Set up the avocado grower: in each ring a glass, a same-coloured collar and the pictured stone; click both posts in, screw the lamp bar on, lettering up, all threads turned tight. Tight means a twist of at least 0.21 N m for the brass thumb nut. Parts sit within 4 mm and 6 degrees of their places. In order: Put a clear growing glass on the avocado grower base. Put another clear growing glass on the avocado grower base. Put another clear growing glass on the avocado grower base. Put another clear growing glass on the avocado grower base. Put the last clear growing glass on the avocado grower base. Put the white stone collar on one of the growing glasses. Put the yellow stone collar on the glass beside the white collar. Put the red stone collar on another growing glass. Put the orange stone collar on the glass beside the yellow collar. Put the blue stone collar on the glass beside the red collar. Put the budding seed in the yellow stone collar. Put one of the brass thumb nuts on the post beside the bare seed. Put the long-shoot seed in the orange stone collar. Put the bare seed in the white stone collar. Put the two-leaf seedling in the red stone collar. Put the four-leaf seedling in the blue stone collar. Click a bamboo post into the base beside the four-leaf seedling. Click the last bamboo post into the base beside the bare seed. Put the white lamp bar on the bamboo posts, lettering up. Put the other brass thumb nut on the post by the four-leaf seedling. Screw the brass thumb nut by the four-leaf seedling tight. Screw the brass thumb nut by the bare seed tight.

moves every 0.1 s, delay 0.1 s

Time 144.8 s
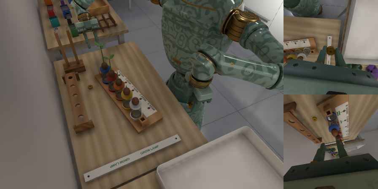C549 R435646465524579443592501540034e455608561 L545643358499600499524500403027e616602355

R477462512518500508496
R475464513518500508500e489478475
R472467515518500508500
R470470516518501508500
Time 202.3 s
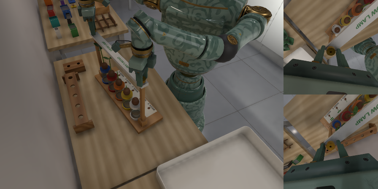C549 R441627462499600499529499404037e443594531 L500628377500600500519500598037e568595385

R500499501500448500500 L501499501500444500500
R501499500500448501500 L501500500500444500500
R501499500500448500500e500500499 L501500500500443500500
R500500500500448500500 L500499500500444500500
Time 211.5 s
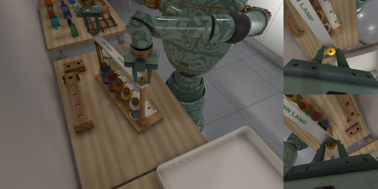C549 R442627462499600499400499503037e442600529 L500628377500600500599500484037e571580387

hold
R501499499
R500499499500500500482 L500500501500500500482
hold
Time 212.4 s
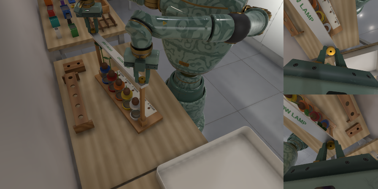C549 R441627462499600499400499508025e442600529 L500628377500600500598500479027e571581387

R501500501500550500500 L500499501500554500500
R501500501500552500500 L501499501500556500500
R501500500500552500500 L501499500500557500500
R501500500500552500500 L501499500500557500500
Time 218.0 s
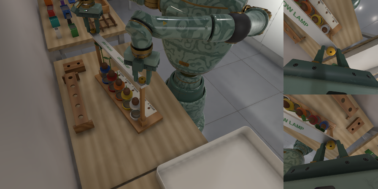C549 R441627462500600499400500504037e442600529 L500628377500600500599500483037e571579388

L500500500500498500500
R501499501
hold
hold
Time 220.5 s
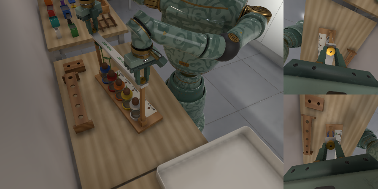C549 R441627462499600499585501553025e443597530 L500628377499600500403499477025e568597385

R501500501500552500500 L500499500500556500500e499500501
R501500501500552500500 L501499500500556500500e500500500
R501500501500552500500e502495503 L501499500500557500500e500498500
R501500501500552500500 L501499500500556500500e500498500
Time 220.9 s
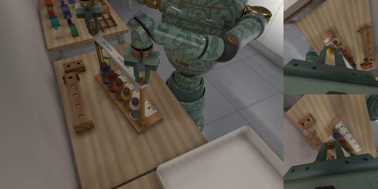C549 R441627462499600499600501491025e443595531 L500628377499600500412499547025e568597385

R501500502500552500500 L500499500500556500500e500499501
R501500502500552500500 L500499500500556500500e500500501
R501500501500552500500 L500499500500556500500e500500501
R501500501500552500500 L501499500500556500500e500499500
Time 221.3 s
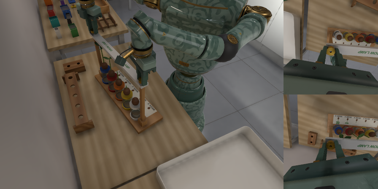C549 R441627462499600499566500425025e443594531 L500628377500600500473500596025e567597385

R501500501500552500500 L500499500500556500500e499501501
R502500501500552500500 L500499500500557500500
R502500501500549500512 L500499500500553500512
R502500501500531500500 L500499500500534500500
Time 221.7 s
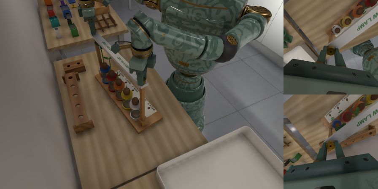C549 R441627462499600499489499401027e444593532 L500628377500600500559500581037e566600386

R501500501500512500500
L501500501500502500500
R500499500500496500500 L501500501500496500500
R501499500500479500500 L501500501500477500500
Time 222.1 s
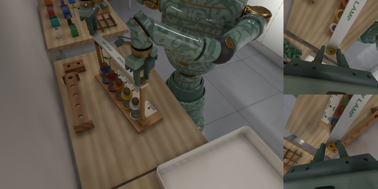C549 R441628462499600499479499402037e444593532 L500628377500600500568500574037e566600386

R501499500500460500500 L500499501500457500500
R501500501500450500500 L500499500499446500500
R500500501500448500500 L501499500499443500500
R500499500500448500500 L501499501500444501500
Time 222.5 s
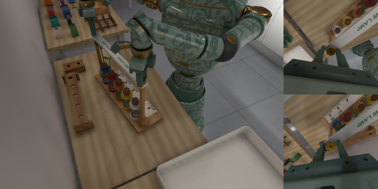C549 R441628462499600499535500406037e443594531 L500628377500600499512501599037e568595385

R501499500500448500500 L501499500500444501500
R501500500500448500500 L501500500500444500500
R500500501500448500500 L500499501500443500500
R500499501500448500500 L500499501500444500500
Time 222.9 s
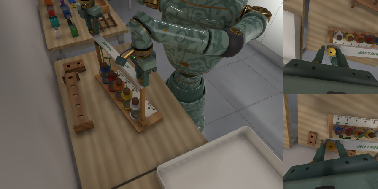C549 R441628462499600499593500464037e443596531 L500628377500600500429500570037e570590385

R500499500500448500500e501499501 L500499500500444501500
R501499500500448500500 L501499500500444501500
R501499500500448501500 L501499500500443500500
R501500501500447501500 L500499501500443500500
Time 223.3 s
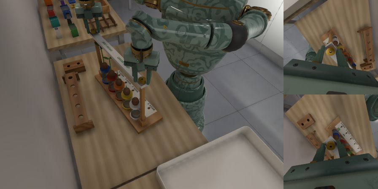C549 R442627462499600499593501537037e443596531 L500628377500600500400500496037e571584385

R500500501500447500500 L500499501500444500500
R500500500500448500500 L501499500500444500500
R501499500500448500500 L501500500500444500500e500494502
R501499500500448500500 L500500501500444500500e500498501
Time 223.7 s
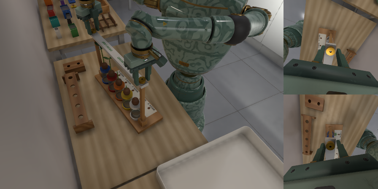C549 R441627462499600499541501591037e443597530 L500628377500600500434500424037e571580387

R500500500500448500500 L500499501500444500500e500500500
R500500501500449500500 L500499501500444500500e501500500
R500500501500449500500 L501500501500444500500e500501499
R500499500499448500500 L501500500500444500500e501500499
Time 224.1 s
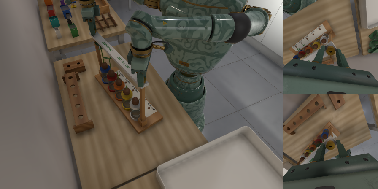C549 R441628462499600499478500597037e442599530 L500628377500600500499500400037e571580387

R501499500499447500500 L501499500500443500500e501500499
R501499501500448500500 L500499501500443501500e500499499
R501500501500448501500 L500500501500444500500e501500500
R500500500500448500500 L500500500500444500500e500500500
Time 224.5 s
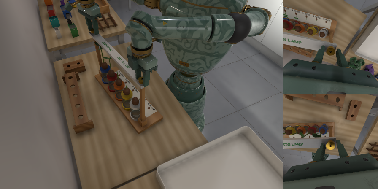C549 R441627462499600499417500555037e442600530 L500628377500600500573500431037e571580387

R500499500500451500500 L500499500500447500500e500500500
R501499500500469500500 L501499500500466500500
R501499500500488500500 L501499501500487500500
hold
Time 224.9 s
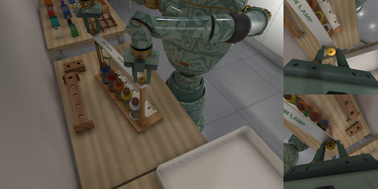C549 R441627462499600499400499503037e442600529 L500628377500600500599500485037e571580387

hold
hold
R501500500500500500482 L501499500500500500482
hold
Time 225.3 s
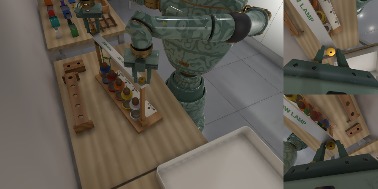C549 R441627462499600499400499502026e442600529 L500628377500600500599500485027e571580387

hold
hold
R501500501500504500500 L501499500500504500500
R501500501500523500490 L501499500500522500490
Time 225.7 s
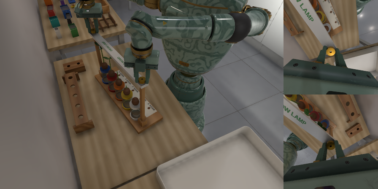C549 R441627462499600499400499504026e442600529 L500628377500600500599500483027e571580387

R501500501500544500500 L501499500500543500500
R501500500500554500500 L500499500500553500500
R501500500500556500500 L500499500500555500500
R501500501500556500500 L501499500500555500500
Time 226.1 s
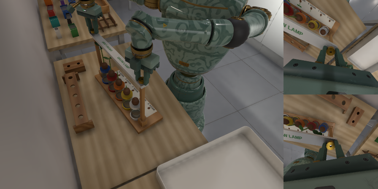C549 R441627462499600499434500575025e442599529 L500628377500600500557500418027e571585385

R500500501500557500500 L501499500500555500500
R500500501500557500500 L500499500500555500500
R501500501500557500500 L500499500500556500500
R501500501500556500500 L500499500500556500500
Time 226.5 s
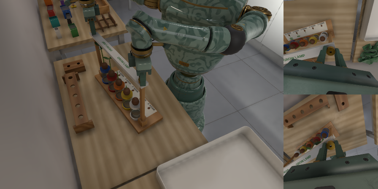C549 R441628462499600499510501600025e442599530 L500628377500600500481500402027e570591384

R501500501500556500500 L500499500500555500500
R501500501500557500500 L501499501500555500500
R501500501500557500500 L501499501500556500500
R501500501500556500500e502495502 L500499501500556500500
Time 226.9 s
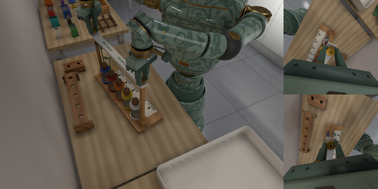C549 R441628462499600499579502561025e443598530 L500628377500600500416499445027e568596384

R501500501500556499500 L500499500500555500500e496506502
R501500501500556499500 L501499500500555500500e499500500
R501500501500557500500 L501499500500555500500e501499499
R501500501500557500500 L501499500500555500500e499499500
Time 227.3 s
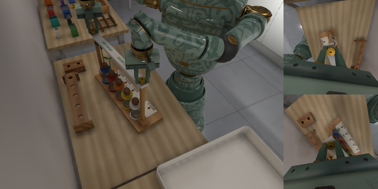C549 R441628462499600499600501495025e443596531 L500628377499600500401499512027e568598385

R501500501500556499500 L501500500500555500500e499499500
R501500501500556499500 L501500500500555500500e500499500
R501500501500556499500 L501500500500555500500e499499500
R501500501500557499500 L501500500500555500500e499500500
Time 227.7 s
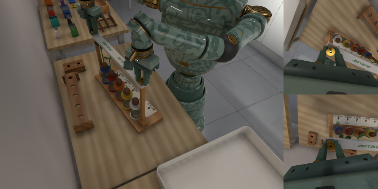C549 R441628462499600499565500424025e443595531 L500628377499600500439499579027e568597385

R501500501500557499500 L501500500500556500500e499501500
R501500501500557500500 L501500500500556500500e499500500
R501500501500552500512 L501500500500552500500e500499500
R501500501500533500500 L501500500500533500500
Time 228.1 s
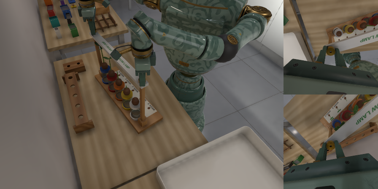C549 R441628462499600499490499400025e443593532 L500628377500600500513500599027e568598385

R501500501500513500500
hold
R501499499500496500500
R501499500500477500500
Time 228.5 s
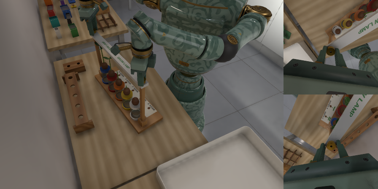C549 R441628462499600499481499402037e444593532 L500628377500600500524500597027e567598385

R501499500500457500500
R500499500500446500500
R500500500500443500500
R501500500500443500500
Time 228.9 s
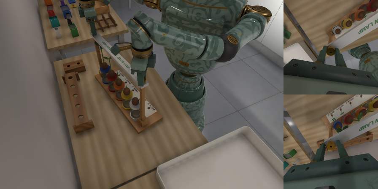C549 R441628462499600499557500418037e443595531 L500628377500600500524500597027e567598385

R501499500500444500500
R501499500500444500500
R501500500500444500500e501500501
R500500500500443500500
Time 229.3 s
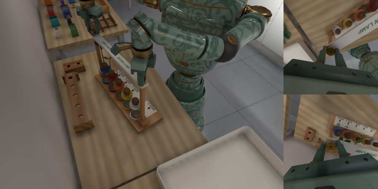C549 R441628462499600499597500475037e443596531 L500628377500600500524500597027e567598385

R500499500500443500500
R501499500500443500500
R501499500500444501500
R501500500500444501500
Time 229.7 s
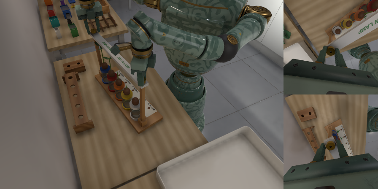C549 R441628462499600499578501562037e443597531 L500628377500600500524500597027e568598385

R501500500500443500500
R500499500500444500500
R500499500500443500500
R501500500500443500500
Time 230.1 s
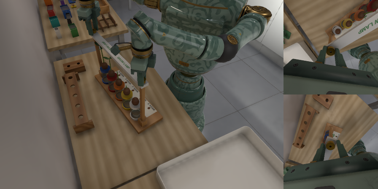C549 R441628462499600499518501598037e442598530 L500628377500600500524500597027e567598385

R501500500500443500500
R501499500500444500500
R500499500500444500500
R500500500499444500500e499501501
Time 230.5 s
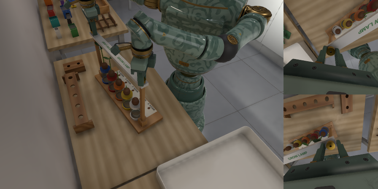C549 R441628462499600500441500581037e442600529 L500628377500600500524500597027e567598385

R501500500499443500500
R501499501500444501500
R501499500500447501500
R501499500500466500500
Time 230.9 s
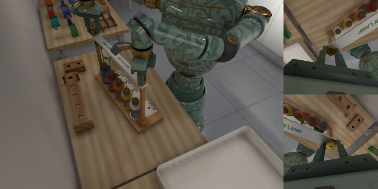C549 R441628462499600499401499514037e442600529 L500628377500600500524500597027e567598385

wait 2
R500500500
R500500500500500500500
hold
L501499500
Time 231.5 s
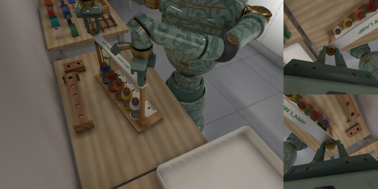C549 R441628462499600499400499502037e442601529 L500628377500600500524500597027e567598385

R501499500500500500482
hold
hold
hold
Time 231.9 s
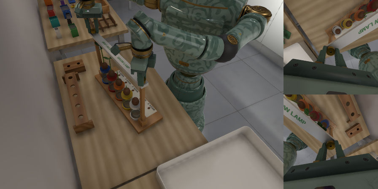C549 R441628462499600499400499502026e442601529 L500628377500600500524500597027e568598385

R501499500500504500500
R501499500500522500500 L501499500500501500500
R501499500500542500490 L501499500500502500500
R501500500500553500500 L501499500500502500500
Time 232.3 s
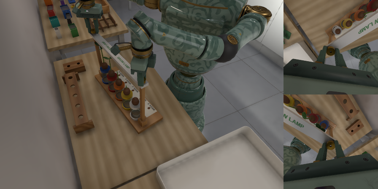C549 R441628462499600499409500541026e442600529 L500628377500600500525500597027e567598385

R501500500500556500500 L501499500500502500500
R501500500500556500500 L501499500500503500500
R500500501500555500500 L500499500500503500500
R500500501500555500500 L501499500500502500500
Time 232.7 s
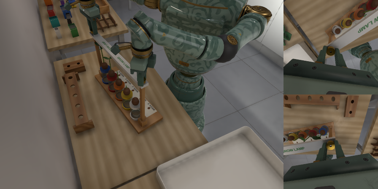C549 R441628462499600499457500590025e442599530 L500628377500600500528500596027e567598385

R500500500500555500500 L501499500500502500500
R500500500500556500500 L501499500500503500500
R500500501500556500500
R500500501500556500500 L501499500500502500500
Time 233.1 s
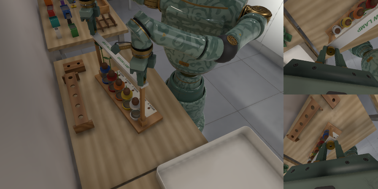C549 R441628462499600499544501590025e442598530 L500628377499600500531500595027e567598385

R500500501500555500500e501494503 L501499500500502500500e499500500
R500500501500556500500 L501499500500503500500
R501500501500556500500
R501500501500556500500 L501499500500502500500
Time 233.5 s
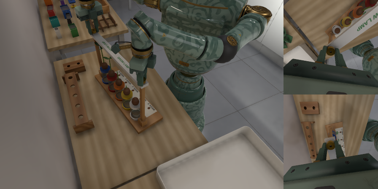C549 R441628462499600499592501540025e443596531 L500628377499600500533500594027e567599385

R501500501500555500500 L501499500500503500500
R501500501500555500500
R501500501500555500500 L501499500500502500500
R501500501500556500500 L501499500500503500500
